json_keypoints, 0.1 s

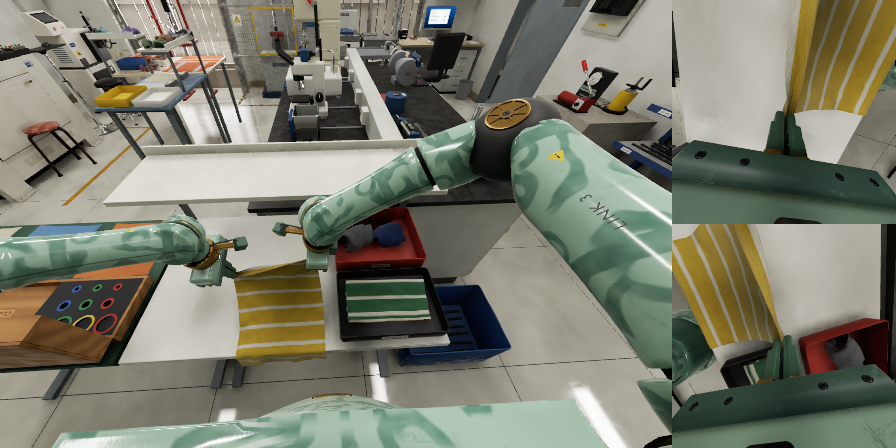R 441 36 182, 22 14 -97, 98 -2 22, 2. L 430 261 158, 23 -6 -97, -97 -1 -23, 3. Base. Head -3 48. Camera 112 -4 686, 67 -3 -74, -5 -100 0
{"right": {"points": [414.4, 19.4, 298.3, 430.1, 36.2, 180.0, 451.4, 35.8, 184.8]}, "left": {"points": [402.2, 268.8, 274.7, 418.7, 260.9, 155.5, 441.0, 261.1, 160.8]}, "base": [0.0, 0.0, 0.000], "head": [-0.051, 0.836]}

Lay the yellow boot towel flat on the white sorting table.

{"right": {"points": [427.9, 19.6, 273.9, 450.3, 36.9, 156.9, 470.0, 36.4, 162.4]}, "left": {"points": [414.7, 269.9, 251.6, 434.7, 261.1, 132.9, 459.8, 261.3, 139.9]}, "head": [-0.054, 0.838]}
